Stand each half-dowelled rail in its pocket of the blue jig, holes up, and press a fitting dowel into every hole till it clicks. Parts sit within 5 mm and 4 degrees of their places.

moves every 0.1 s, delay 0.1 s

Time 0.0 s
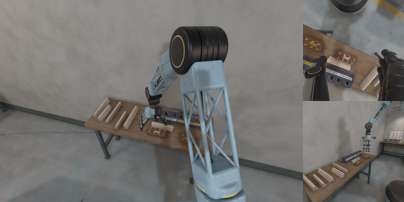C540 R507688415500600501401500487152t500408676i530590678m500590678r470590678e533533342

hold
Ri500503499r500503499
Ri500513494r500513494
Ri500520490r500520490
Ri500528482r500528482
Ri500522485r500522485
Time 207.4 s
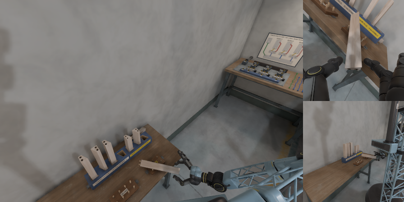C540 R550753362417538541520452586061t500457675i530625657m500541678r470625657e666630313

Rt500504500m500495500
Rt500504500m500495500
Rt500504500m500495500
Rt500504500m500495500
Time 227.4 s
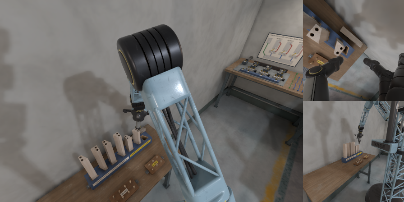C540 R485687423495595532520470593059t500458676i530625656m500540678r470625657e504533329

R516533534503522514500e522522544
R512537533502522514500e528524547
R508539531502521514500e533527549
R505541530502520514500e538531549
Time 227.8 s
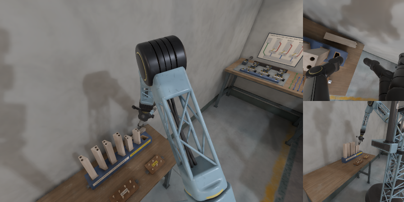C540 R490700435489593536549474583059t500458676i530625656m500540678r470625657e509541342

R503541529501520514500e543534548
R502542528501520514500
R500544529501521515500
R499546530500521516500
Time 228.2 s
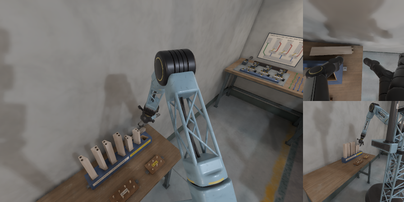C540 R492719448483589541578486561059t500458676i530625656m500540678r470625657e527559365

R499537524500516514500
R499524516500510509500
R498510508501505505500
R496504503501502503500
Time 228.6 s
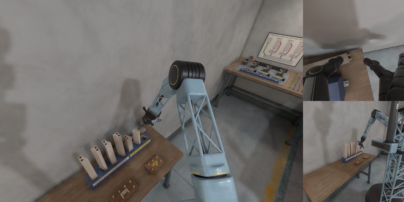C540 R492730456479587544588497547059t500458676i530625656m500540678r470625657e538570374

R500503502
hold
R499500500
hold
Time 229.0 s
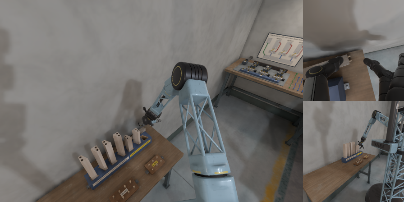C540 R492731456478587545589499546059t500458676i530625656m500540678r470625657e542573376

hold
R499506500
R498514500
R498520500500501501500
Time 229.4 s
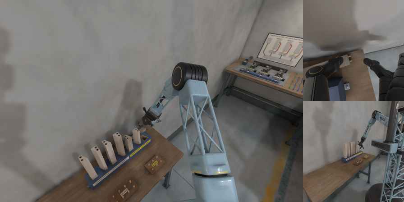C540 R492733456478587545589499547059t500458676i530625656m500540678r470625657e542575378

R498522500
R499519499
R499516499
R500511500
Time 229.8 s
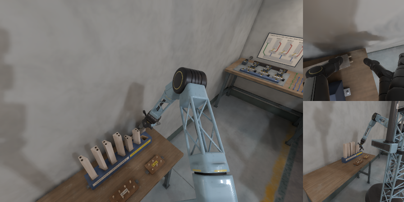C540 R491741456478587545589499546059t500458676i530625656m500540678r470625657e544581380

R501508500
R500504500500500500500
hold
hold
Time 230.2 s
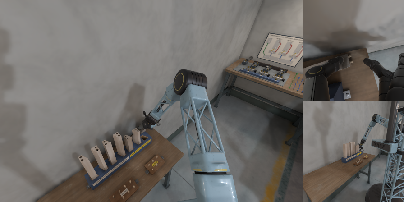C540 R491743457477586545589500546059t500458676i530625656m500540678r470625657e546584382

R504503501t500499500
R507503503
R513502506
R518502508t500503499
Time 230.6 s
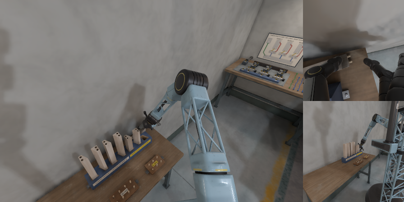C540 R492743457477586545589501546063t500454676i530625656m500540678r470625657e547584382

R522501509
R523501508t500504499
R522501506
R521501504t500503500
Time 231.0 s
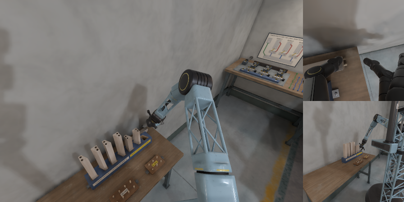C540 R501743461477587545589500546061t500456675i530625656m500540678r470625657e552585382

R522501502t500503500
R522501499t500503500
R522500497t500502500
R520499495t500499500
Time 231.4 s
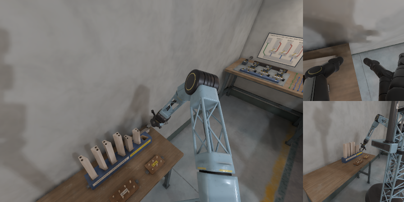C540 R510743461478587545589499546059t500459675i530625656m500540678r470625657e561585382

R520499493
R520500491
R518500489
R516500488
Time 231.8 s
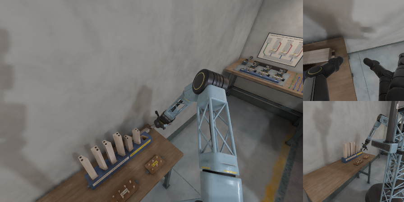C540 R518743457478587545589499546060t500458675i530625656m500540678r470625657e570584380

R513500490
R508500493
R504500497
hold
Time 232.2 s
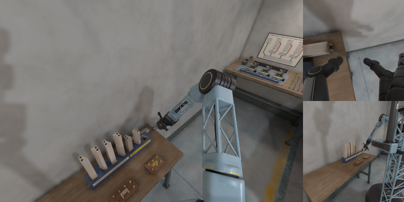C540 R522743454478587545589499546060t500458675i530625656m500540678r470625657e575584379

hold
hold
R498496499497503502500
R497493499494508504500
R494489499490514507500
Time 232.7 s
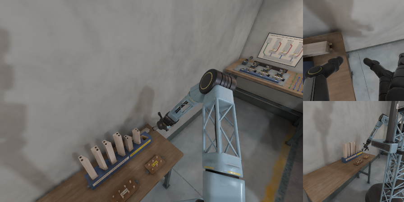C540 R522743454477587544590501545060t500458675i530625656m500540678r470625657e574583379

R492488498486519508500
R488488499485521508500
R485490499485521507500e437484496
R484494498485521507500
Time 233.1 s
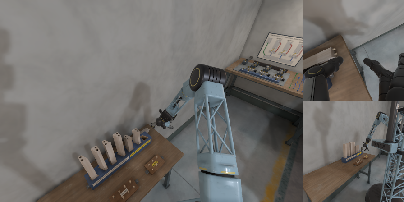C540 R518738453477591533597519517060t500457675i530625656m500540678r470625657e553574377

R484497498484522506500
R479498498483522505500
R477499498483523504500
R478499498483523503500
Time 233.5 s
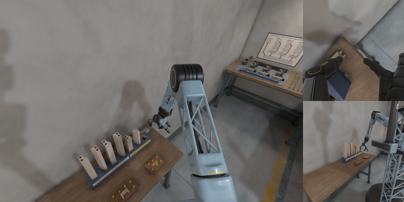C540 R511737452476595519594528481060t500457675i530625656m500540678r470625657e530575376

R479500497484524502500
R478501497484524502500
R478501497484523501500
R483501498486519500500
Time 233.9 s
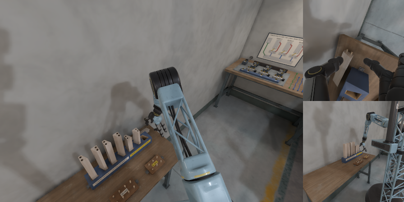C540 R502737450476597505580523444060t500457675i530625656m500540678r470625657e512581374

R488500499491512500500
R494501500495507500500
R497500500497504500500
R498500500498503500500
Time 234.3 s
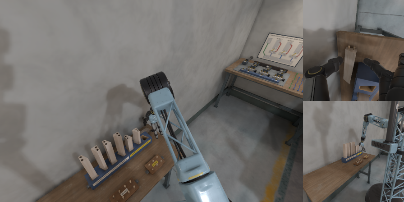C540 R497737450476597498570516430060t500457675i530625656m500540678r470625657e507585374

hold
hold
R497507500
R493513500
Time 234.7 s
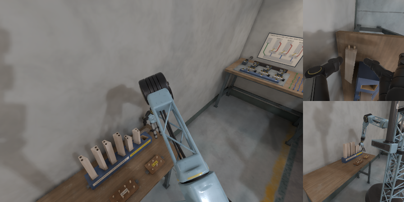C540 R497737450476597497568515428060t500457675i530625656m500540678r470625657e507586374

R494519500
R497518501500499500500t500501501m500498500
R500515500498499498500t500505501m500495500
R501511500496499496500t500505500
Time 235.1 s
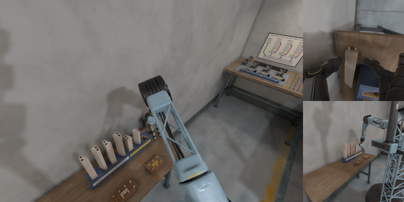C540 R495743450476597496568514428060t500457676i530625656m500540678r470625657e506591376

R501507500495499495500t500505500m500495500
R501505499495498495500t500503499i500499501m500495499r500499501
R502505499494498494500t500505499i500495504m500492498r500496504
R501506498494499494500i500493506r500493506
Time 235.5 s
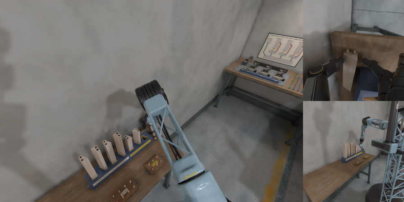C540 R495746450482598489571505429050t500461676i530625657m500534678r470624657e501598376

R502506498495499495500i500493506m500496499r500493506
Ri500494505r500496503
R503507497i500494504r500497502
R501504498t500505500m500497500r500497502
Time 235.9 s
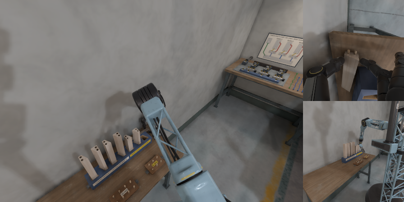C540 R495747450486598485571499430042t500463675i530618663m500529677r470618663e499601376

R500499500t500506499i500496503m500494499r500496503
R499499500500500499500t500506499i500497502m500493498r500495504
Rt500507499i500496503m500490498r500494504
R500499500t500508499i500495503m500489498
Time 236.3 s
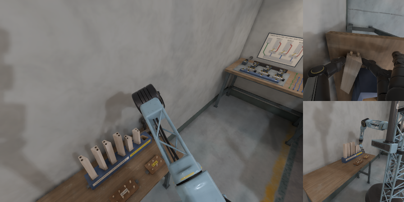C540 R495748449488598484571497430040t500466675i530612667m500529677r470613666e498602376

R501499501i500495503m500488497r500497502
R503499503t500510498i500494503m500486496r500495503
R506499505t500511498i500495503m500485496r500494503
R511498509500501500500t500512497i500495503m500483495
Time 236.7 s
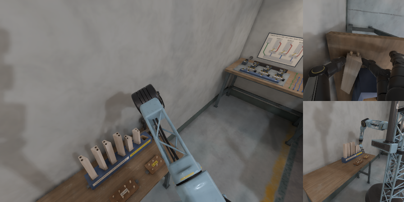C540 R496748450488598484571497430039t500466676i530607670m500529677r470609669e498602376

R516498512500503500500t500512497i500495503m500482494r500495503
R520498513500505501500t500513497i500495503m500480494r500495503
R523499511499507501500i500495503m500479493r500494503
R523500506499510501500i500495503r500494503
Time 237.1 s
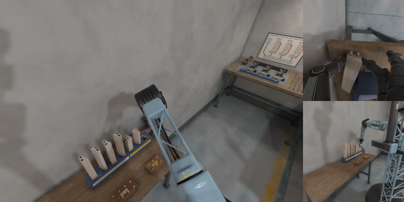C540 R503747455487598485568498427038t500467676i530600673m500529677r470601673e504604379

R522500502500512500500
R522499498500514500500
R523499495500517501500i500498501r500498501
R523500493499518501500
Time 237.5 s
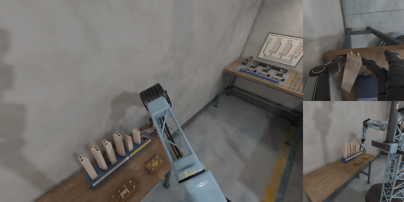C540 R510747456484598486556497417038t500467676i530597676m500528677r470596676e508603380

R521499490499519501500
R518499488500519501500
R518499486500519500500
R517499484500518500500
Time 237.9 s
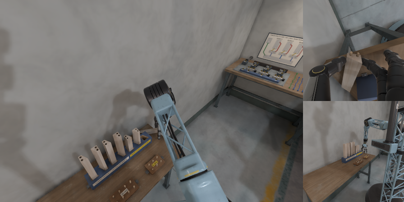C540 R520747451479597491529498404038t500467676i530595676m500528677r470595676e513596380

R516499483499518501500
R516500481499518501500
R516499480500518501500
R516500477500519501500
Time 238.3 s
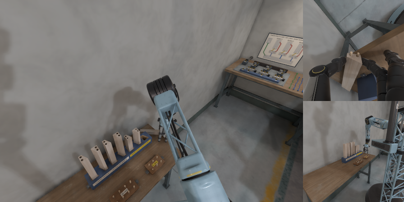C540 R526747444476597497503497400038t500467676i530595676m500528677r470595676e516590379

R517499476500519501500e509483496
R518499475500518501500
R517499475500517501500
R517499474500516501500
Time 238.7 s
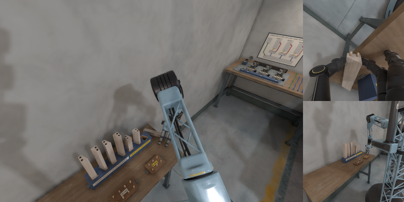C540 R532747436475597503480498402038t500467676i530595676m500528677r470595676e520584378

R518499474500515502500
R517499473500514502500
R517499473500513501500
R516500473499511500500e515489498
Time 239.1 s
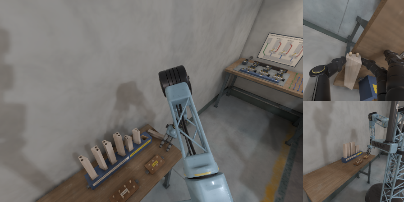C540 R540747424474596510457498410037t500467676i530595676m500528677r470595676e530576376

R516500473499510500500e513490498
R516500473500509500500e514491498
R516500472500508500500e515492497
R516499473500507500500e514493497
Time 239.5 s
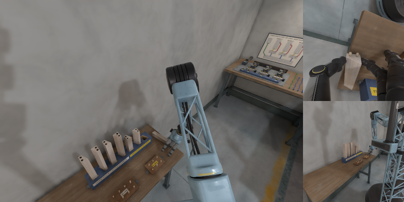C540 R547748413476596514445498417037t500468676i530595676m500527677r470595676e536573376

R515499474500506500500e512494498
R515499476499506500500e509496499
R513500478499504500500
R508500486500503500500
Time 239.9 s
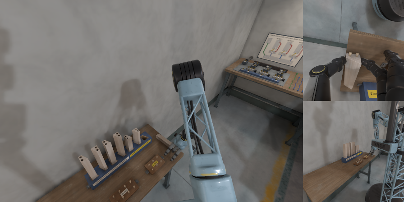C540 R552747404477596515438498422036t500468676i530595676m500527677r470595676e540571375

R504500492
R502500496
R502500497
hold
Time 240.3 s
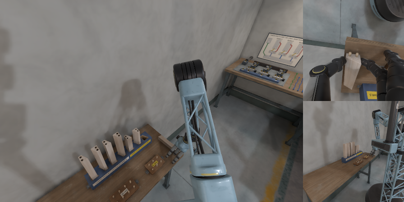C540 R555747400477596516436498423035t500468676i530595676m500527677r470595676e541571375

R500499499
hold
hold
R500501500
Rt500510497i500499500m500486496
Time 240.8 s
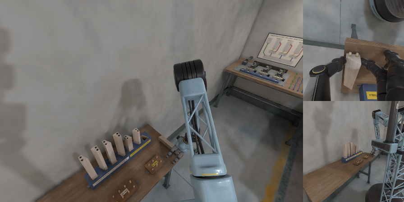C540 R555747399477596516436498423036t500468676i530595676m500527677r470595676e541571375

R500501500t500504499m500495499
Rt500499500i500501500m500499500
Ri500501500m500500499
Rt500499500
Rm500500499
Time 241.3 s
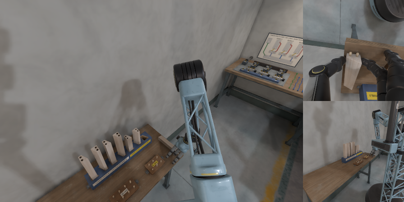C540 R555748399477596516436498423040t500466676i530596676m500529678r470595676e541571375

Rt500498500m500502500
Rt500494499i500509495m500507500r500510495
Rt500490500i500516491m500511501r500517491
Rt500493500i500521487m500508501r500517490
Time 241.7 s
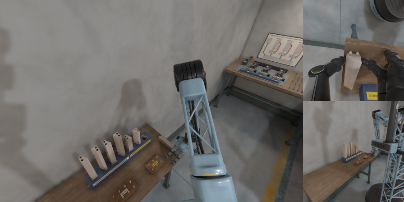C540 R555748399477596516436498423047t500463676i530599675m500533677r470599674e541571375

Rt500497500i500519487r500516489
Ri500513490r500513490
Ri500509493r500511491
Rr500507494
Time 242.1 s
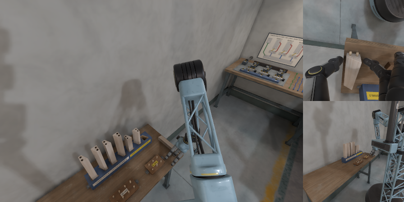C540 R555748399477596516436498423058t500458676i530621661m500539678r470619662e541571375

R500499500
R500491500i500501499r500502498
R500482500
R499478501500498499500
